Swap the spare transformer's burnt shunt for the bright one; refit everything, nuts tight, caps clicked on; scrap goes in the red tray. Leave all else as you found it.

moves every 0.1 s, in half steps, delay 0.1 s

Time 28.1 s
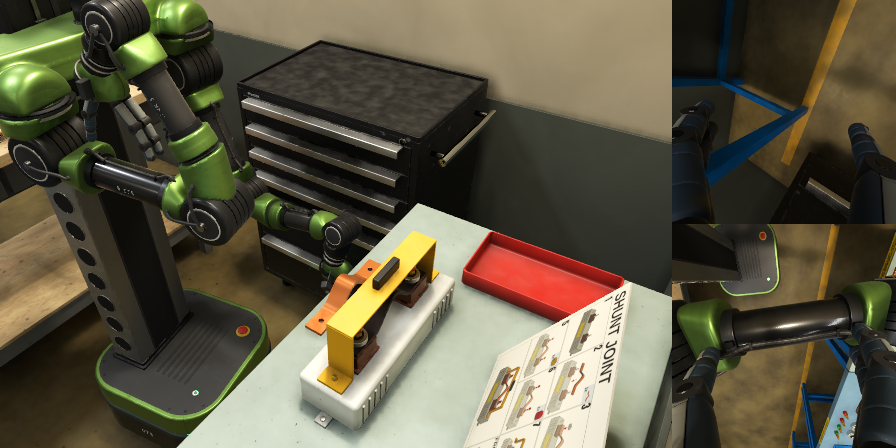C539 R399620461500600500591500458126t500425646i512574647m488574647e442645442 L504769496537588470419546535126t500575645i512426647m488426647e429721559

R498500501 L498498501
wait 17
R497498502t500501500i500499500m500499500 L500498500t500499500i500501500m500501500
R498492501502500506500t500509500i500491500m500491500 L505496496499502496500t500491500i500509500m500509500
R498484501505500514500t500512500i500488500m500488500 L511492494498506491500t500488500i500512500m500512500
R498472501514498527500t500511499i500489499m500489499 L520488490496510485500t500489500i500511500m500511500
R496460505522496541500t500510499i500490499m500490499 L526484488497514480500t500489500i500511500m500511500
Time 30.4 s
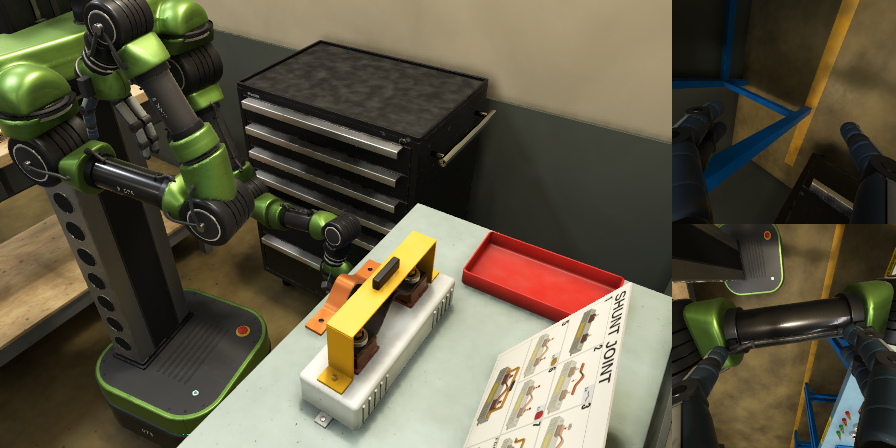C539 R399618461495600502591505458111t500435646i512563647m488563647e442645442 L505768495539586468421549536111t500565646i512436647m488436647e429721559

R496444511533494558500t500511500i500489500m500489500 L529478488499520476500t500489500i500511500m500511500
R497430515546490568500t500512500i500488500m500488500 L527476492502526473500t500489500i500511500m500511500
R504416522562488576500t500512500i500488499m500488499 L517476502507530477500t500489500i500511500m500511500
R514406525577488577500t500512495i500488494m500488494 L506480511514532482500t500489496i500511495m500511495
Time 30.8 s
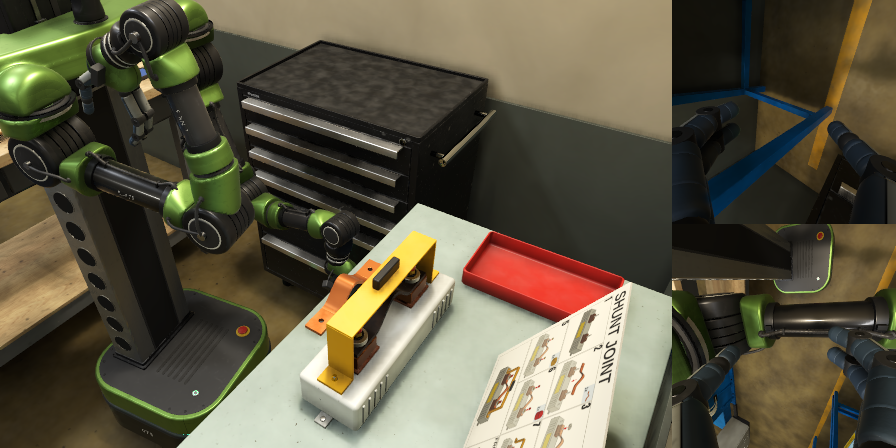C539 R398609463462590521584543467083t500449645i512550647m488550647e441650443 L510764493546580463433559545085t500552646i512449647m488449647e429721559

R526398528589494572500t500512489i500487488m500487488 L498482517519532485500t500489492i500511491m500511491
R538394526596500568500t500513485i500487486m500487486 L495482519522534486500t500487485i500513485m500513485
R550392519594510572500t500511489i500489490m500489490 L493484523523534487500t500488487i500512488m500512488
R560394512587516579500t500511494i500490495m500490495 L492482522521534488500t500489492i500511493m500511493
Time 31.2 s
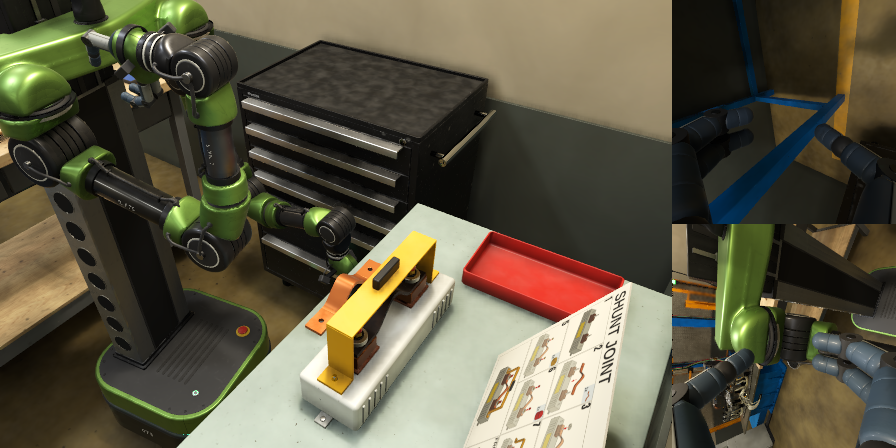C539 R402590468430546555557582504049t500466633i512532633m488532633e439662444 L511762496546580462449559563052t500536635i512466635m488466635e428721559

R567400501580520587500t500501500i500501500m500501500 L490484523521534488500t500498500i500501500m500501500
R570410496576524591500t500510496i500493498m500493498 L490484523521534488500t500493497i500505498m500505498
R565428492568526594500t500502499i500498499m500498499 L488486527523534490500t500496499i500504499m500504499
R561448491562526599500t500509495i500492497m500492497 L488484527523534490500t500493497i500505498m500505498
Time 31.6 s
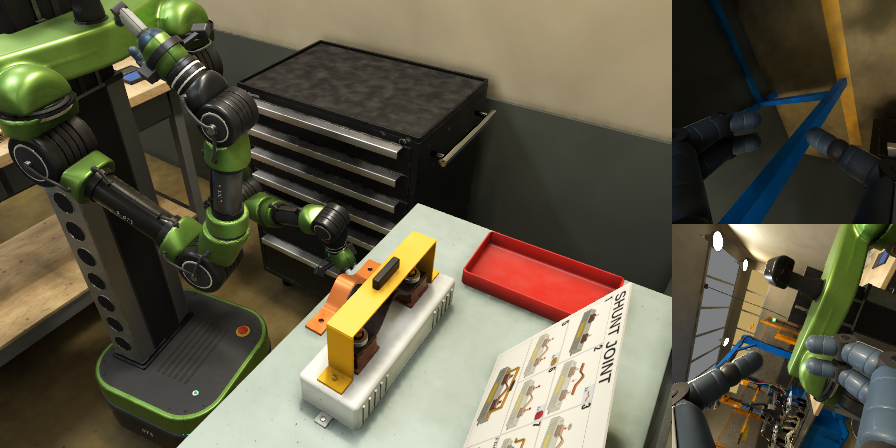C539 R414572469431480570515590541033t500475629i512525630m488525630e432679447 L509759500544582463468553579037t500527630i512473631m488473631e426722560

R559476487555520604500t500500501i500499500m500499500 L488484527524534492500t500488494i500509497m500509497
R561500481552514606500t500504499i500497500m500497500 L487484525524534492500t500497500i500502500m500502500
R572526475546508601500t500498503i500501502m500501502 L487486525522532493500t500503502i500499501m500499501
R584544468540504593500t500498502i500501501m500501501 L487486525518530494500i500497502m500497502
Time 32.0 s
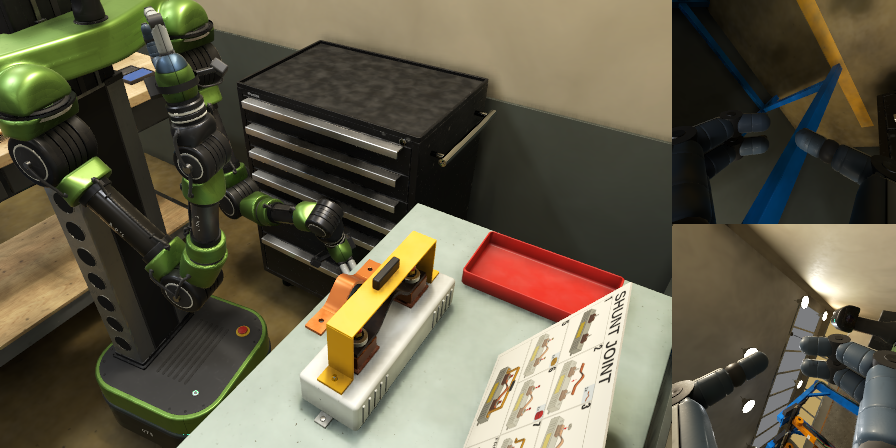C539 R426567465468427560472568568026t500478628i512522630m488522630e418699453 L507757504541585466488542590023t500519627i512479629m488479629e423723562

R600560465534504585500 L487488525519530495500
R615576466530508581500 L485486527519532495500t500501501
R624590477523514578500 L482486529522534496500
R625602494512522574500 L482486532522534496500
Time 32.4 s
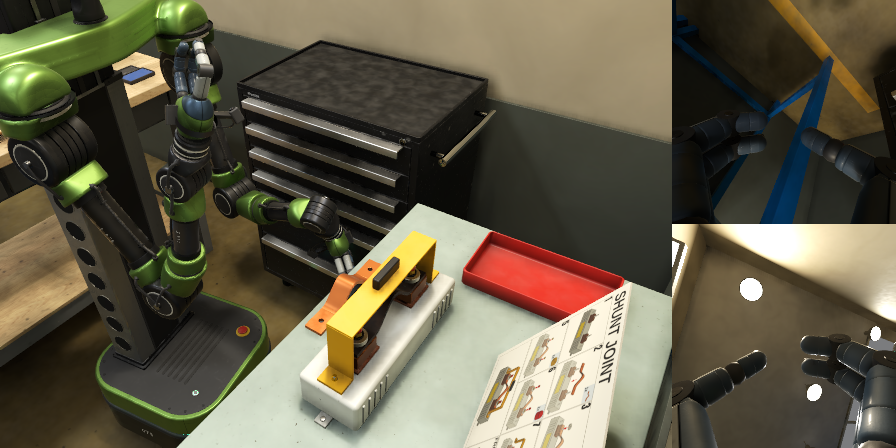C539 R445577459513411544449532580030t500476630i512523631m488523631e403712459 L505754509537587468506532595030t500524629i512477631m488477631e421724564

R618612512500526571500 L482486532522536496500
R612620527490528569500 L482486532522536498500
R603626534482528568500 L482486532522536498500
R593632539476528567500 L481486535522536498500
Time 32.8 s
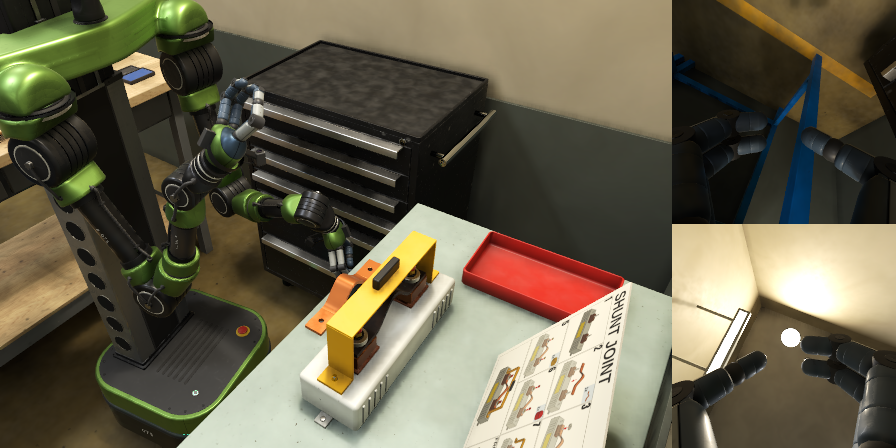C539 R466597461554425538453511588030t500476630i512523631m488523631e394718466 L502752514532591472527519594030t500524630i512477631m488477631e417725566

R582638540470524566500 L480488536521536501500
R569644540468520566500 L477486536521536501500
R558650539466518564500 L477488536520536502500
R547656537465514563500 L477488536520538502500
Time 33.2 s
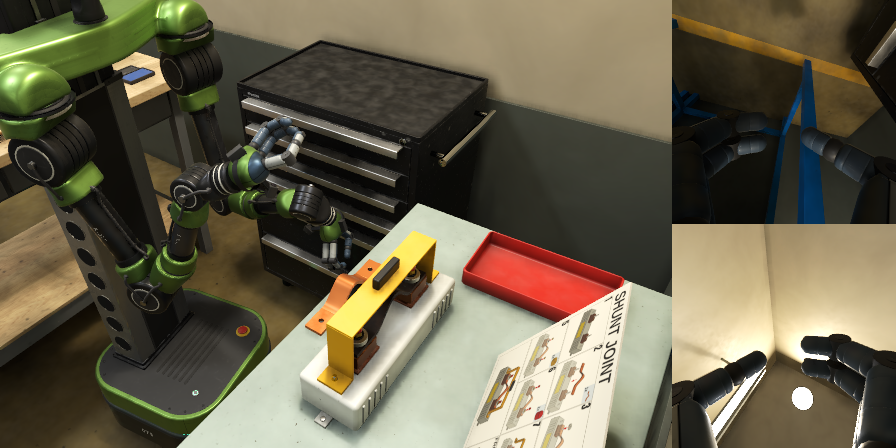C539 R481622467582458538462509592030t500476630i512523631m488523631e388721471 L498750520526594478547508588030t500524630i512477631m488477631e414726569

R535658536464510564500 L477488536521538504500
R524662534464506564500 L475488537519538505500
R511662534464504564500 L475488537519536505500
R500664533461502564500 L475488537518536506500
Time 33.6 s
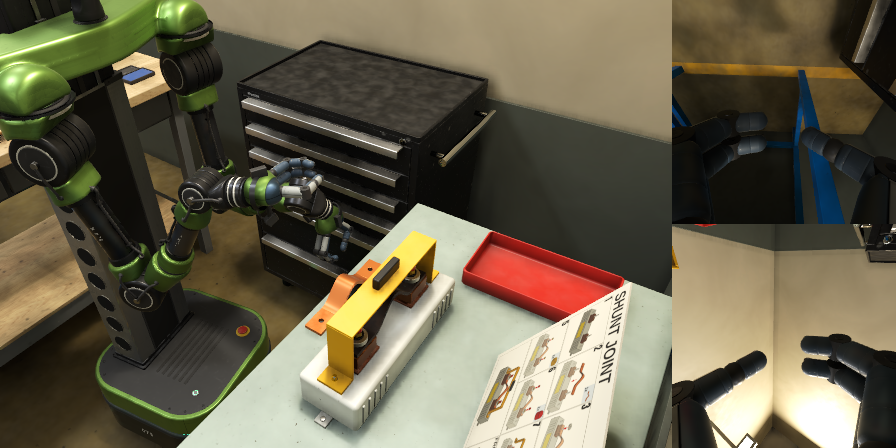C539 R488650473593499537463515592030t500476630i512523631m488523631e381723475 L494748526519597484566500576030t500524630i512477631m488477631e410726573

R486662531461498564500 L477488536518538506500
R476662528461496564500 L479488534516538508500
R464662525461492564500 L479488534515540509500
R453658524461490564500 L482488532513540507500
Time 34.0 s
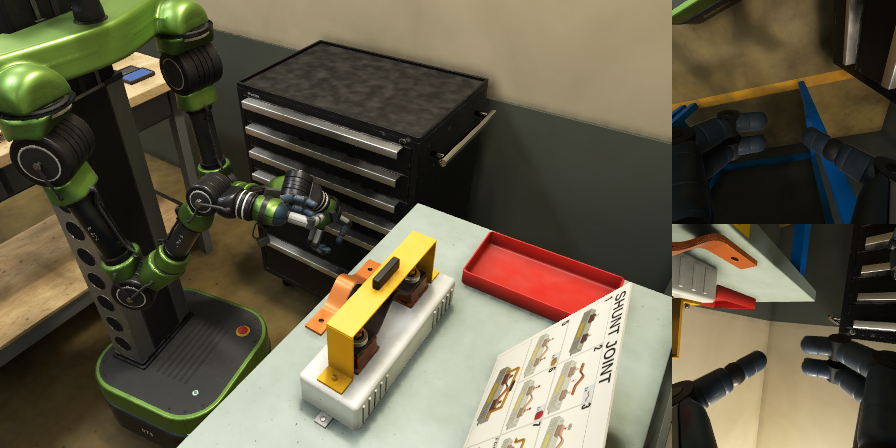C539 R486679479585541533456521587030t500476630i512523631m488523631e375725478 L490747533512599490581496559030t500524630i512477631m488477631e407727576

R440654521461486564500 L483486531511540504500
R429650520462484565500 L484486528508540504500
R418646515460482566500 L486484528508542504500
R407640511462480568500 L487484525508542504500
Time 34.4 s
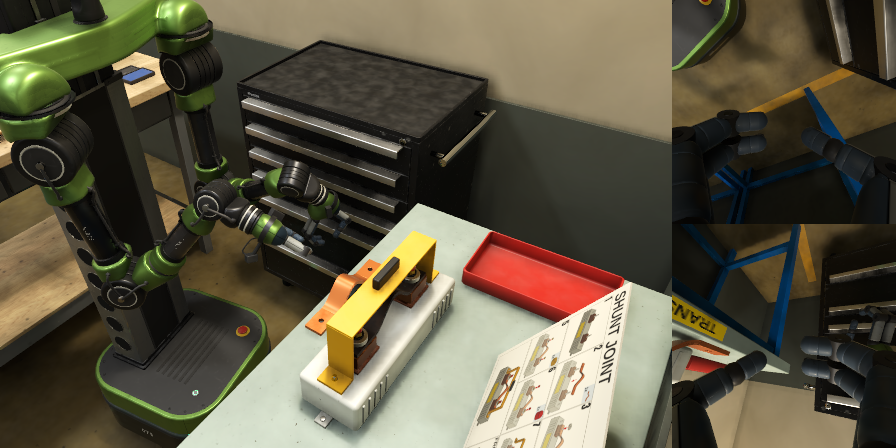C539 R475707482560576525441521578030t500476630i512523631m488523631e368726479 L487744538507600494593496538030t500524630i512477631m488477631e404727578

R401630506462478568500 L490484526508542504500
R398614503465478565500 L490484526506542505500
R403596499469478557500 L490484526505540504500
R415574498474480548500 L488486524505538504500
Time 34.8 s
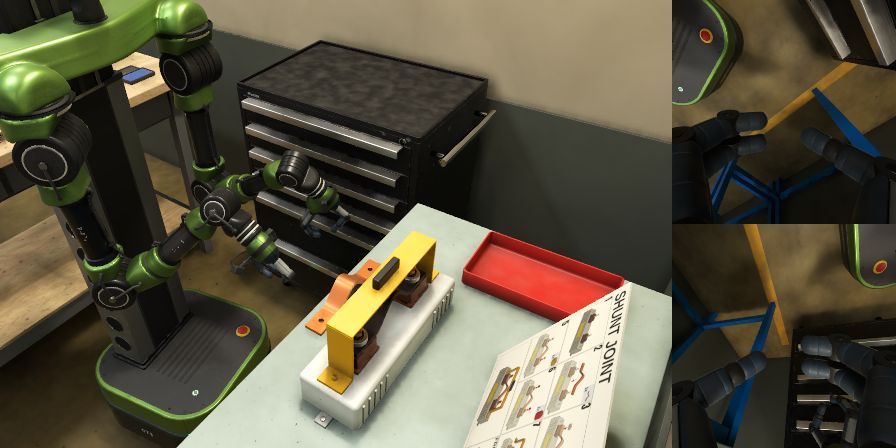C539 R458730483524596511426511566030t500476630i512523631m488523631e361727480 L486742542503600498599498513030t500524630i512477631m488477631e401727580

R432554497481484538500 L489486521505534504500
R452534497488490527500 L492488516502528503500
R470520498492494516500 L494492512502518503500
hold
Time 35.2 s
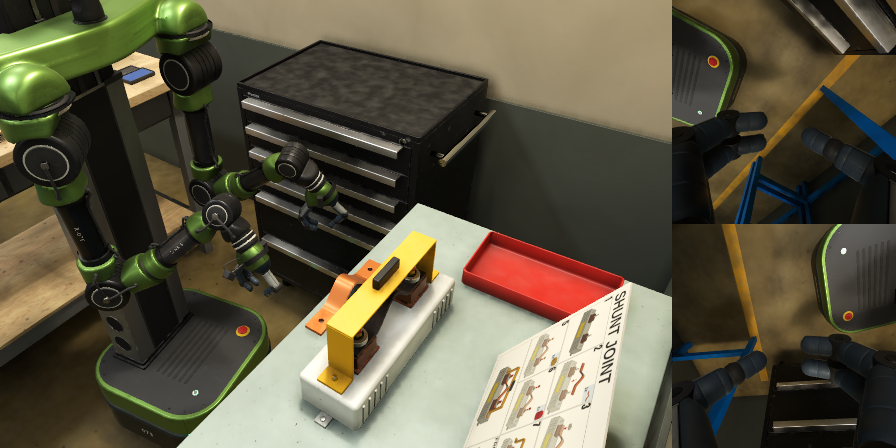C539 R446739482503600501419501558030t500476630i512523631m488523631e357727479 L484740546500600500600499493030t500524630i512477631m488477631e399727581

R494502499498498504500
hold
hold
hold
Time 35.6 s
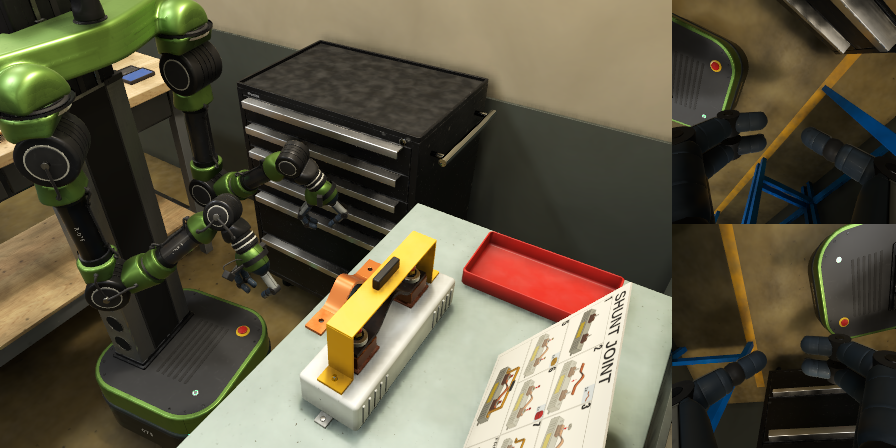C539 R445740482500600500418500557030t500476630i512523631m488523631e357727479 L484740546500600500600500491030t500524630i512477631m488477631e399727581

hold
hold
R498500501 L497498500
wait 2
R498498501 L497496500
R498492501 L497492500
R498486501e500486500 L498486501e500486500
R499476498e500476500 L498478501e498476501
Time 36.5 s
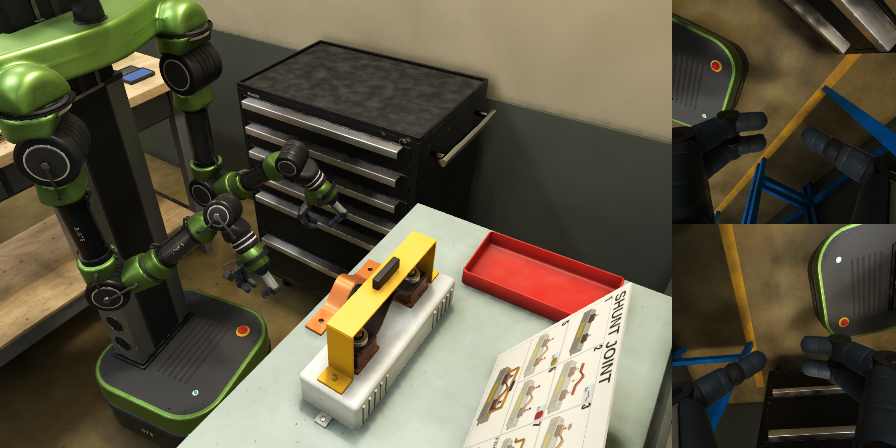C539 R445740482500600500418500557030t500476630i512523631m488523631e357727479 L484739546500600500600500491030t500524630i512477631m488477631e399727581

R499468498e497466500 L498468501e498466501
R497462500e499460498 L497462500e498460501
R498454501e500454500 L499454498e500454500
R498448501e500450500 L500446500e500450500
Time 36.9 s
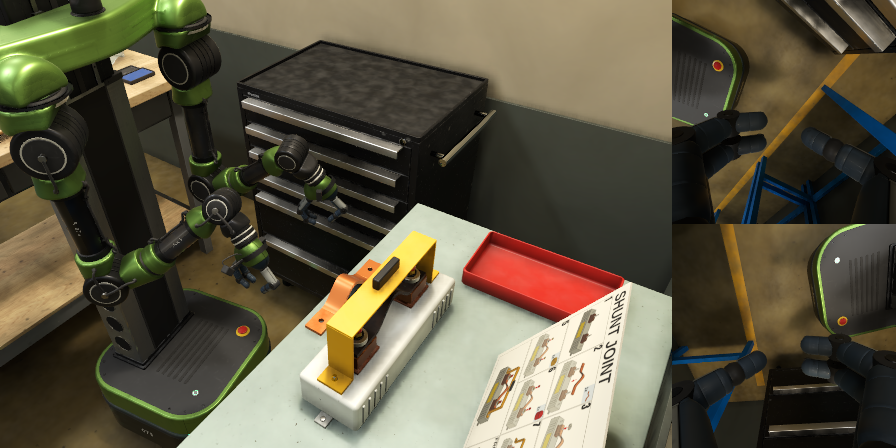C539 R445735482500600500418500557030t500476630i512523631m488523631e357722479 L483735546500600500600500491030t500524630i512477631m488477631e399722581

R500440500e504448502 L500440500e503448498
R498436501e506448501 L498436501e506448498
R498436501e506448501 L497438500e503448498
R497444500e503448500 L497442500e502448499
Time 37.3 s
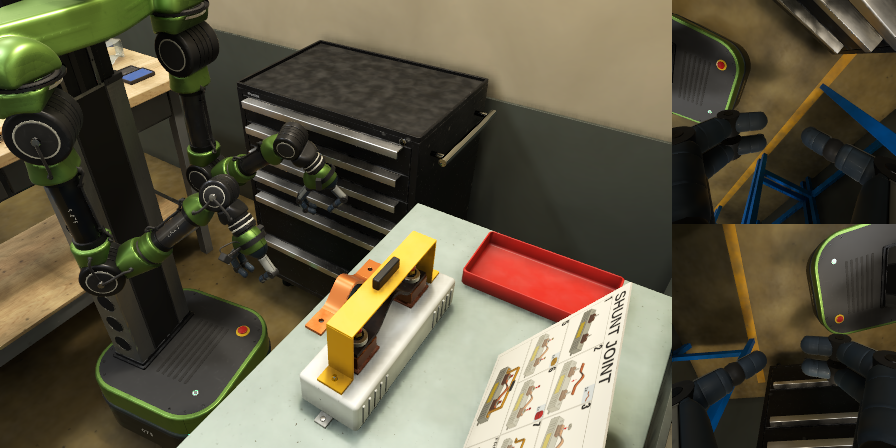C539 R445725482500600500418500557030t500476630i512523631m488523631e358713479 L484725546500600500600500491030t500524630i512477631m488477631e400713581

R499448498e500448500 L498446501e500448500
R499448498e500448500 L498448501e500448500
R498446501e500448500 L498446501e500448500
R498446501e500448500 L497446500e500448500
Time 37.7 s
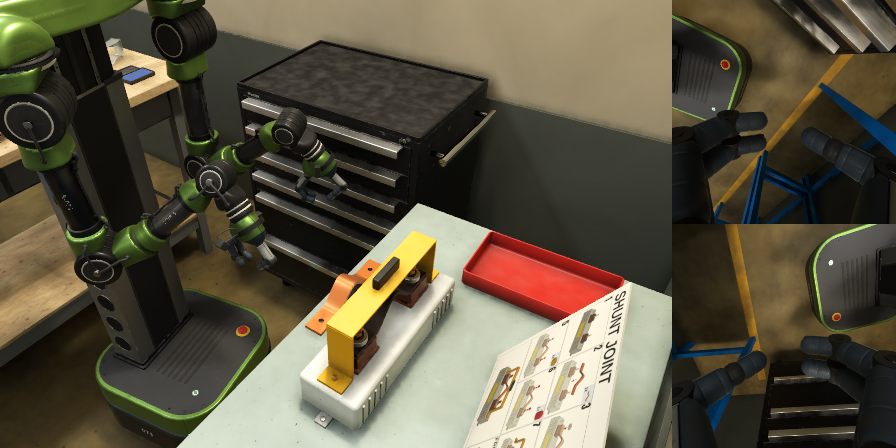C539 R445716482500600500418500557030t500476630i512523631m488523631e358704479 L484715546500600500600500491030t500524630i512477631m488477631e400704580

R498448501e500448500 L499448498e500448500
R498446501e500448500 L500446500e500448500
R497448500e500448500 L500448500e500448500
R497446500e500448500 L498444501e500448500
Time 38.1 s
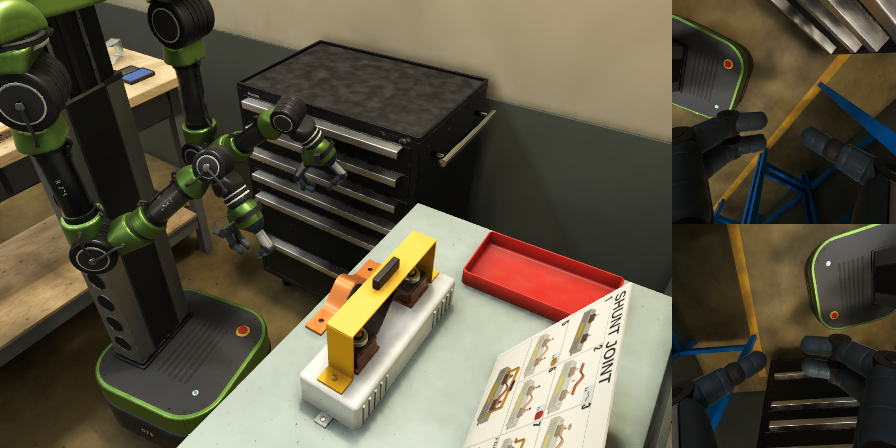C539 R445707482500600500418500557030t500476630i512523631m488523631e358695479 L484707546500600500600500491030t500524630i512477631m488477631e400695580

R497446500e500448500 L497446500e500448500
R498446501e500448500 L497446500e500448500
R500448500e500448500 L497448500e498448501
R500446500e503448500 L498446501e500448500
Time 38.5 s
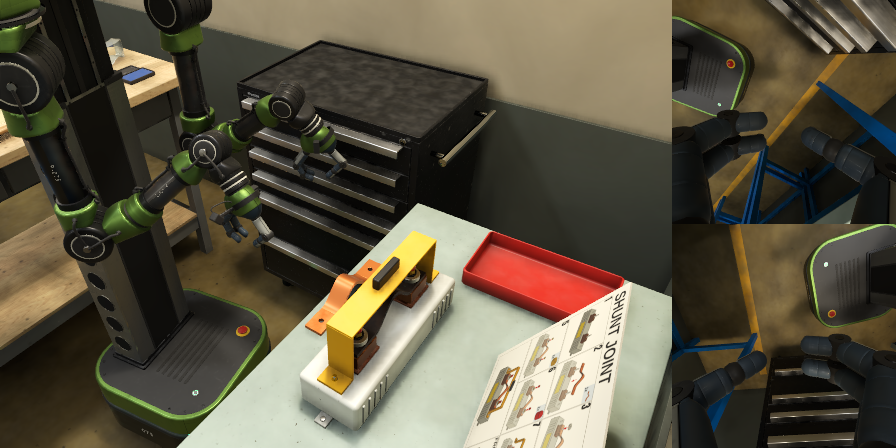C539 R445697482500600500418500557030t500476630i512523631m488523631e358686479 L484697546500600500600500491030t500524630i512477631m488477631e400686580

R498446501e500448500 L498446501e500448500
R497446500e500448500 L498446501e500448500
R497448500e500448500 L498448501e500448500
R497450500e500448500 L497448500e500448500
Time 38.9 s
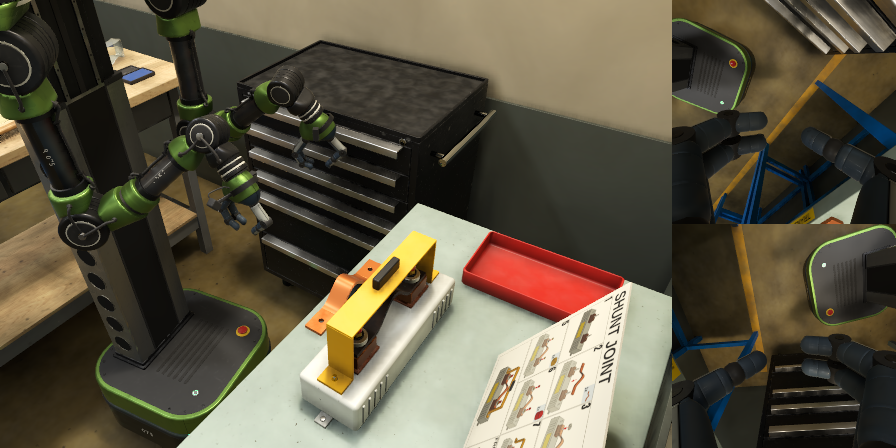C539 R445688482500600500418500557030t500476630i512523631m488523631e358678479 L484688546500600500600500491030t500524630i512477631m488477631e400677580

R498450501e500448500 L497448500e498448501
R498446501e500448500 L497446500e500448500
R498446501e500448500 L498446501e500448500
R497448500e500448500 L500448500e500448500
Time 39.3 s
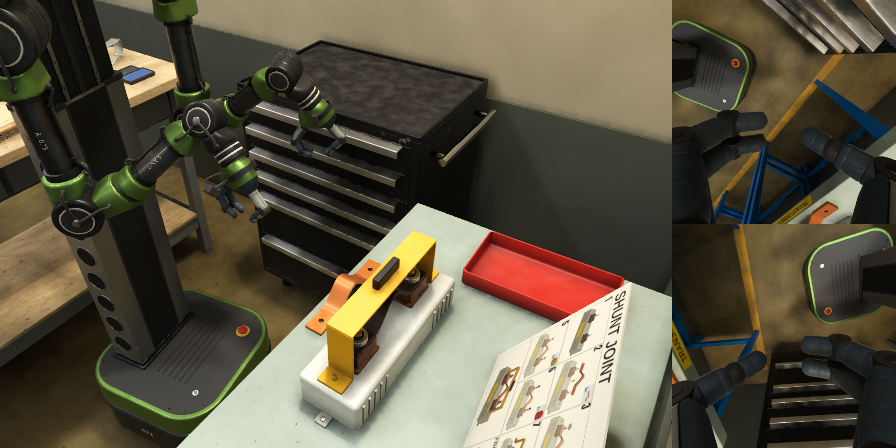C539 R445680482500600500418500557030t500476630i512523631m488523631e358669479 L483680546500600500600500491030t500524630i512477631m488477631e400669580

R497448500e500448500 L500448500e500448500
R497446500e500448500 L497446500e500448500
R498448501e500448500 L497446500e500448500
R498448501e500448500 L497446500e500448500
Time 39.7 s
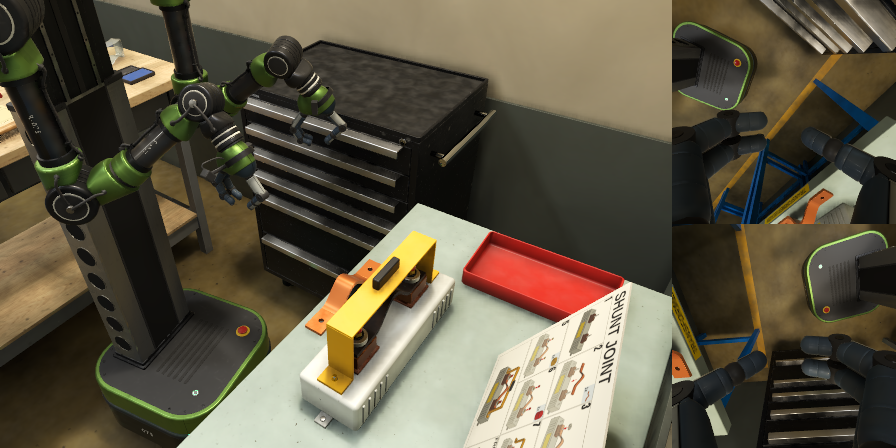C539 R445671482500600500418500557030t500476630i512523631m488523631e358660479 L484671546500600500600500491030t500524630i512477631m488477631e400660580

R498448501e500448500 L498448501e500448500
R497444500e503448500 L498446501e500448500
R497446500e500448500 L498448501e500448500
R497446500e500448500 L497446500e500448500
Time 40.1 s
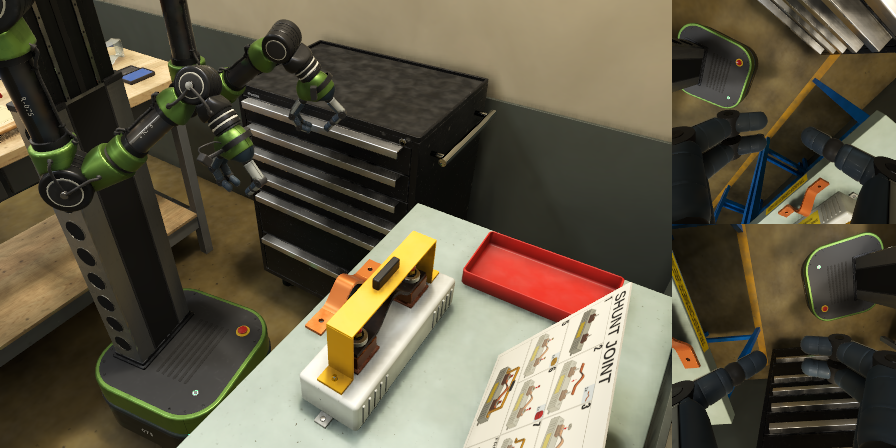C539 R445662482500600500418500557030t500476630i512523631m488523631e358651479 L484662546500600500600500491030t500524630i512477631m488477631e400651580

R498448501e500448500 L497448500e498448501
R498448501e500448500 L497446500e500448500
R498448501e500448500 L498446501e500448500
R497448500e500448500 L498448501e500448500
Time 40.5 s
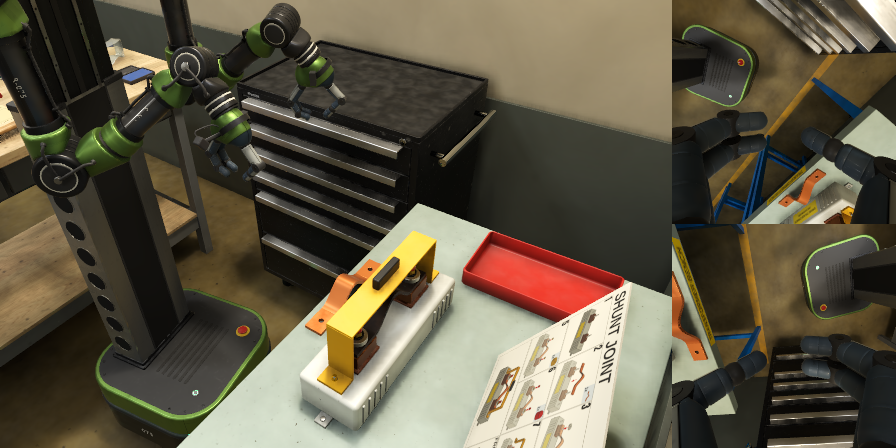C539 R445653482500600500418500557030t500476630i512523631m488523631e358642479 L484653546500600500600500491030t500524630i512477631m488477631e400642581

R497450500e500448500 L498450501e498448501
R497454500e497448500 L497454500e497448502
R497460500e494448499 L497460500e492448503
R497468500e494458499 L497468500e494458502
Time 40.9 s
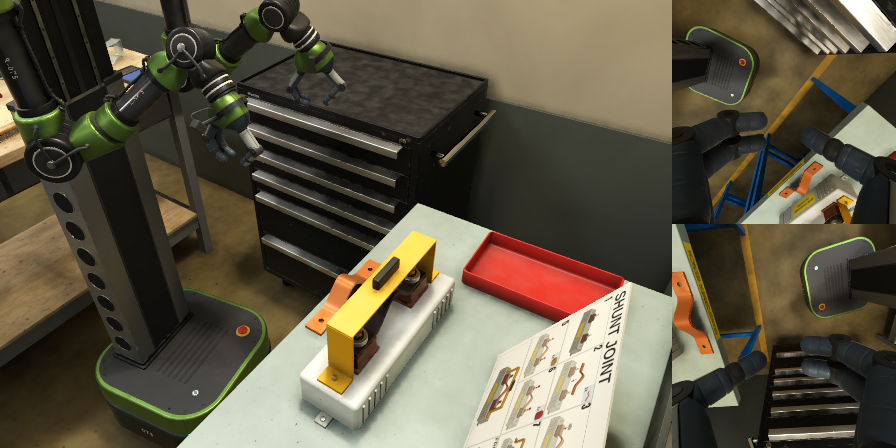C539 R445645482500600500418500557030t500476630i512523631m488523631e358633479 L484644546500600500600500491030t500524630i512477631m488477631e400633581

R498476501e497472500 L497476500e497472502
R498484501e500486500 L497484500e500486500
hold
hold
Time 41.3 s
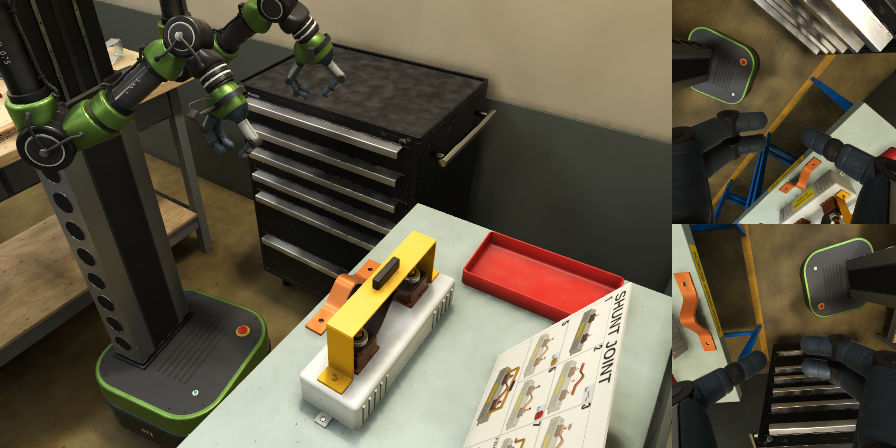C539 R445640482500600500418500557030t500476630i512523631m488523631e357627479 L484640546500600500600500491030t500524630i512477631m488477631e399627581

hold
R497498500
B504499499
L498498501 B511498497
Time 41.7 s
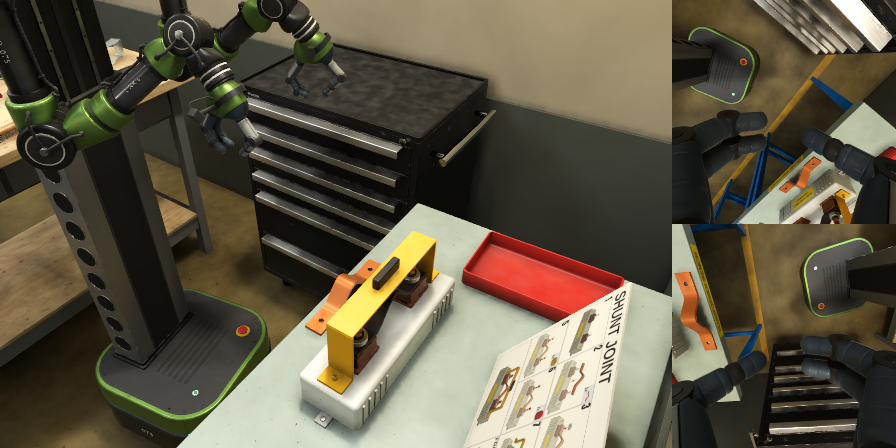C539 R445640482500600500418500557030t500476630i512523631m488523631e357627479 L484640546500600500600500491030t500524630i512477631m488477631e399627581

B519497494
B527495492
B535493490
B543492488
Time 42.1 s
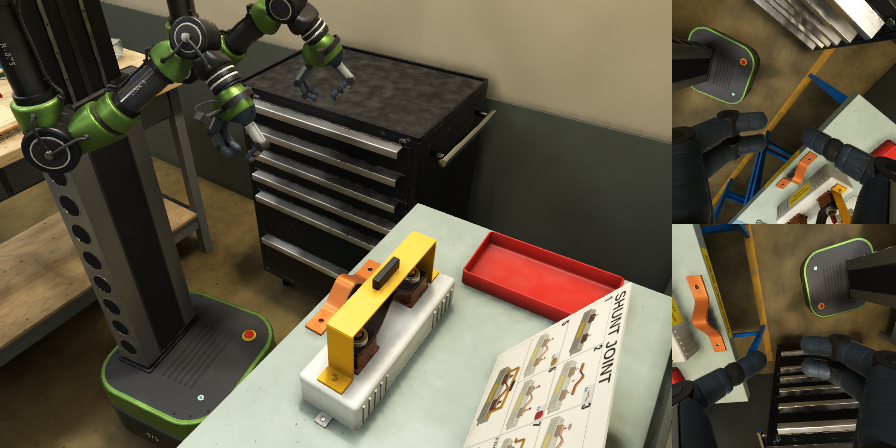C539 R451639475500600500419500559030t500476630i512523631m488523631e362627475 L491639539500600500599500490030t500524630i512477631m488477631e406627576

B548491486
B553490484
B556490483
B559489482
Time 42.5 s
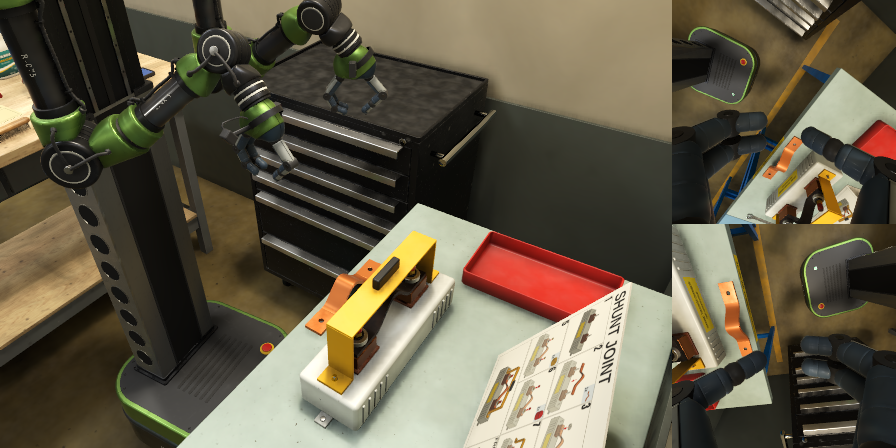C539 R466640458500600500422500562030t500476630i512523631m488523631e376627463 L509640521500600500599500485030t500524630i512477631m488477631e424627562

B560489482
B560488482
B559489483
B557489483
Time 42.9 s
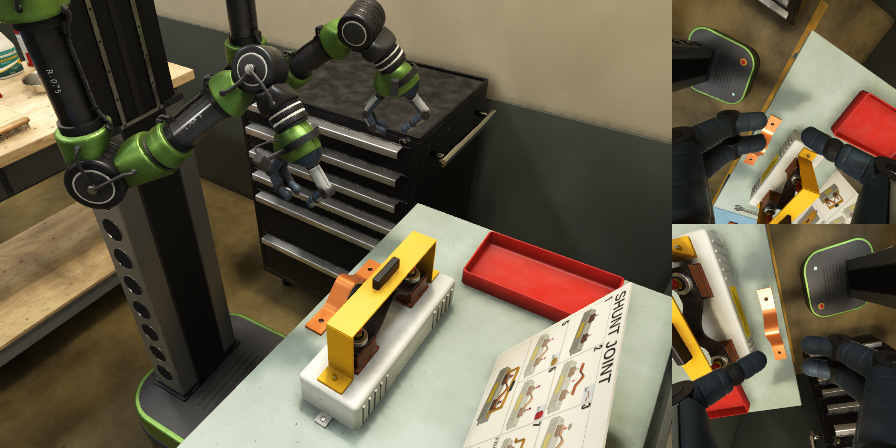C539 R483640437500600500425500566030t500476630i512523631m488523631e393627447 L529640497500600500598500480030t500524630i512477631m488477631e446627544

B554490484
B549491485
B543492487
B537493489
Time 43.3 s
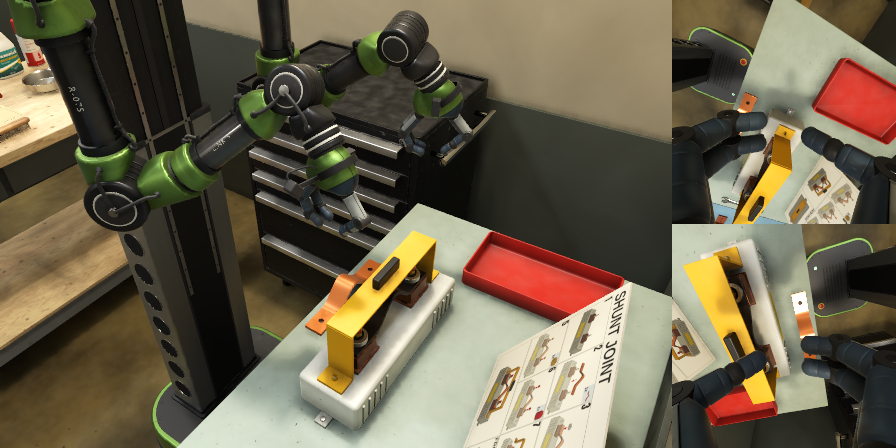C539 R497640418500600500428500570030t500476630i512523631m488523631e407627432 L545640476500600501597500476030t500524630i512477631m488477631e465627526

B530495492
B522497494
B513498496
hold
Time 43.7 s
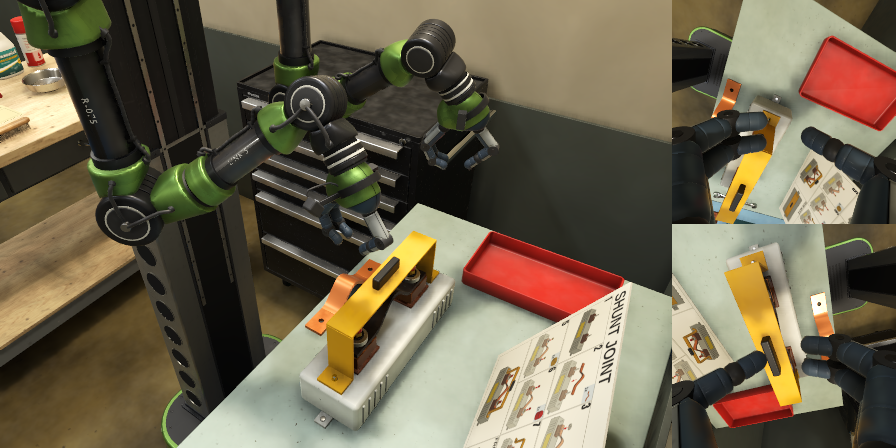C539 R503640408500600500430500571030t500476630i512523631m488523631e415627423 L553640465500600501596500473030t500524630i512477631m488477631e475627516

hold
R498500504 L494498502 B500500500
R511512507501494502500 L495506496
R530530509504488505500 L493518488
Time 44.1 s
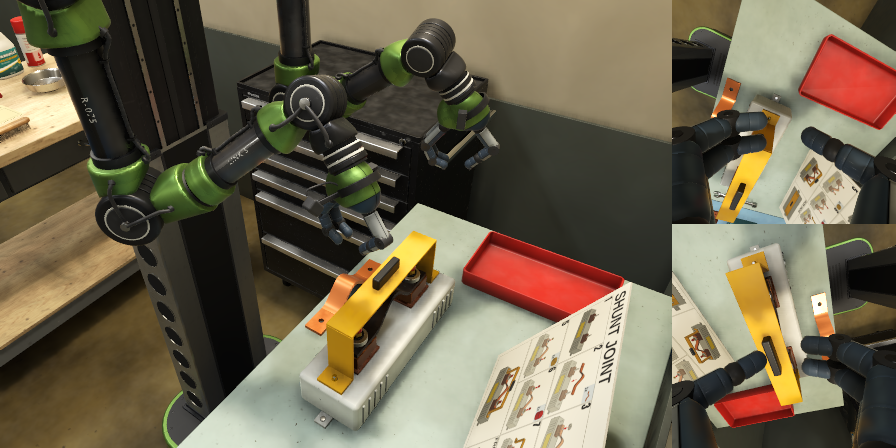C539 R503640409500600500430500571030t500476630i512523631m488523631e416627422 L553639465500600500596500473030t500524630i512477631m488477631e476627515

R553552519506480508500 L490530480
R566568527506474508500 L480538478
R559574530506476505500 L474542477
R541574524505482504500 L473540478
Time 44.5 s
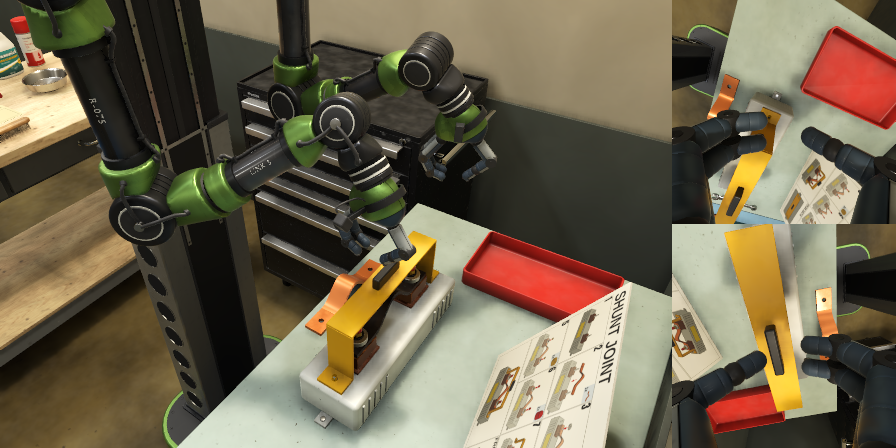C539 R512649412495600503422494563030t500476630i512523631m488523631e421627422 L551645461500600501596500473030t500524630i512477631m488477631e475627516

R519564515 L475534481
R508552507 L482524486499498498500
R501532502502498499500 L490514490
R497516500
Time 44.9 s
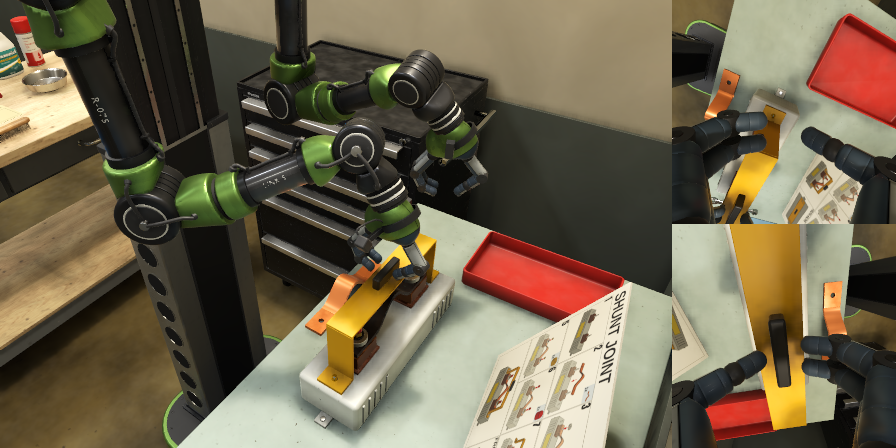C539 R516660414493600504419492558030t500476630i512523631m488523631e423627422 L548650458500600500596500474030t500524630i512477631m488477631e473626519

R497504500
hold
hold
hold
hold
